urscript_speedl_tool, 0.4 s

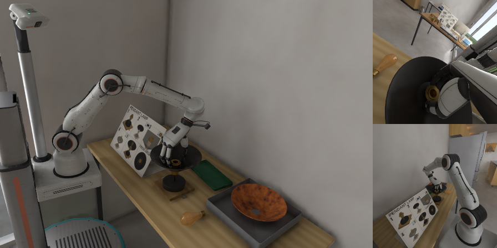R 1 740 1148, 5 100 2, -81 5 -59, 49, tips 23 30 177, 35 100 179, 9 100 178, -15 61 80, -31 59 72. Camera 905, 3 42 91, 100 -8 0

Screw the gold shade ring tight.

speedl(in_tool([-0.001, -0.001, 0.001, -0.01, 0.08, 1.45]), a=5)
rq_move(192)
set_thumb([0.000, 0.000, 0.000])
set_index([0.000, 0.000, 0.000])
set_middle([0.000, 0.000, 0.000])
set_ring([0.000, 0.000, 0.000])
set_little([0.000, 0.000, 0.000])
